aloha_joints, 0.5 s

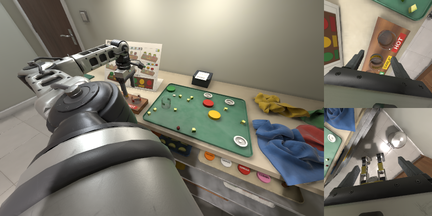R joints 133 40 -102 104 -55 98 -117, 372 -156 316, 0 0 -100, 0 -100 0, 110. L joints 102 120 -96 92 -96 95 -73, 167 643 97, 0 0 -100, -70 -71 0, 77. Torso joints 378. Base. Head 63 42. Camera 79 74 439, 34 66 -67, 89 -46 0
[1.783, 2.092, -1.672, 1.603, -1.673, 1.654, -1.270, 0.70, 2.324, 0.704, -1.788, 1.818, -0.954, 1.712, -2.048, 1.00, 0.378, 0.000, 0.000, 0.000, 1.091, 0.728]

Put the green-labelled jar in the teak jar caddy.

[1.816, 1.851, -1.740, 1.768, -1.624, 1.645, -0.862, 0.69, 2.326, 0.703, -1.786, 1.813, -0.952, 1.716, -2.049, 1.00, 0.376, 0.000, 0.000, 0.000, 1.089, 0.727]
